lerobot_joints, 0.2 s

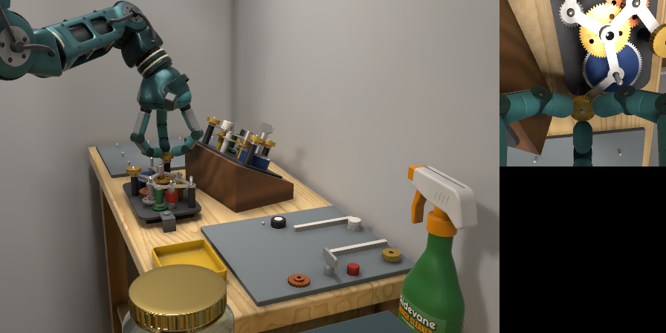R joints -61 7 93 -39 -88 -107, 314 276 67, 0 0 -100, -97 26 0, 20, tips 0 -18 137, 16 9 137, -16 9 137. Torso joints 791. Base. Camera 458 -701 379, 1 95 -32, 100 -1 1
{"j1.pos": -60.7, "j2.pos": 6.6, "j3.pos": 92.6, "j4.pos": -38.7, "j5.pos": -88.1, "j6.pos": -106.7, "grip.pos": 14, "thumb_x.pos": 0.0, "thumb_y.pos": -18.4, "thumb_z.pos": 136.7, "index_x.pos": 16.4, "index_y.pos": 9.5, "index_z.pos": 136.8, "middle_x.pos": -15.7, "middle_y.pos": 9.1, "middle_z.pos": 137.0, "t1.pos": 790.7, "forward.pos": 0.0, "left.pos": 0.0, "turn_left.pos": 0.0}

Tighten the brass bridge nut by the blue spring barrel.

{"j1.pos": -60.8, "j2.pos": 7.4, "j3.pos": 91.0, "j4.pos": -39.2, "j5.pos": -89.6, "j6.pos": -103.7, "grip.pos": 3, "thumb_x.pos": 0.0, "thumb_y.pos": -15.9, "thumb_z.pos": 135.9, "index_x.pos": 12.8, "index_y.pos": 7.2, "index_z.pos": 136.0, "middle_x.pos": -13.0, "middle_y.pos": 7.3, "middle_z.pos": 136.2, "t1.pos": 790.7, "forward.pos": 0.1, "left.pos": 0.0, "turn_left.pos": 0.0}
